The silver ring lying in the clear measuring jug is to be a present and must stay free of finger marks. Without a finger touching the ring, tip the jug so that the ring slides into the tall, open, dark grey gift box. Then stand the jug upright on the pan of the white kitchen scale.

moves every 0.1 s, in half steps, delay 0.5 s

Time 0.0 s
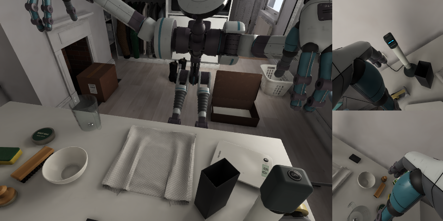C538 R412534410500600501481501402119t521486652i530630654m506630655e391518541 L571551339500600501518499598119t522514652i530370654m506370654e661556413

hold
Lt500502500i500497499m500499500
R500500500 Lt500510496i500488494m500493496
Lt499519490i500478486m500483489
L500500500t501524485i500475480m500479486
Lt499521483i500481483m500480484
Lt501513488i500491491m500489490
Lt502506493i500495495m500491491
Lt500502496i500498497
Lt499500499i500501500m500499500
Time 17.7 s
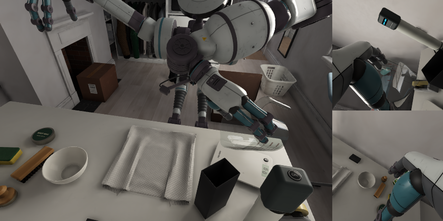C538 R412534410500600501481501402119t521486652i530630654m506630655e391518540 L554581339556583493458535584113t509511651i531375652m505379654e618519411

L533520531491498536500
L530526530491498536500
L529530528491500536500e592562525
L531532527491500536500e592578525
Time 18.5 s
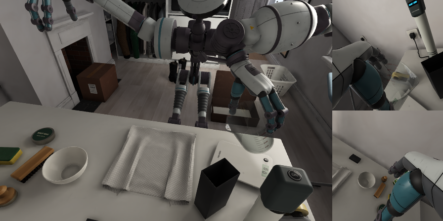C538 R412534410500600500481501402119t521486652i530630654m506630655e391518541 L564588352508598480443521579113t509511651i531375652m505379654e653530419

L523552516491500531500
L517556512494500520500e540542532
L508558507
L500550504
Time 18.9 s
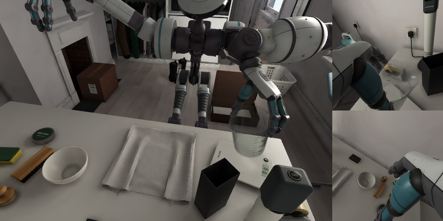C538 R412533410500600501481501402119t521486652i530630654m506630655e391518541 L570596357482594472439512578113t509510651i531375652m505379654e673546426

L501538502501500502500
L501520502
hold
hold
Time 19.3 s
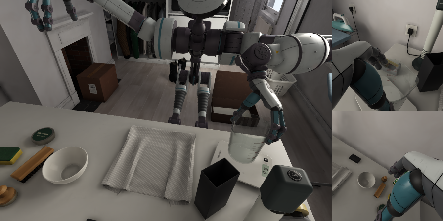C538 R412533410500600500481501402119t521486652i530630654m506630655e391518541 L574607361463586466437503577113t509510651i531375652m505379654e686558435

hold
hold
hold
L502500499
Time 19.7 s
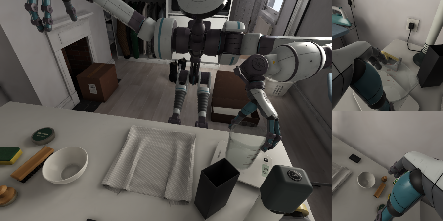C538 R412534410500600501481501402119t521486652i530630654m506630655e391518540 L574615361461586466437502578113t509510651i531375652m505379654e687562435

L500504500
L500508500
L500510500
L500510500
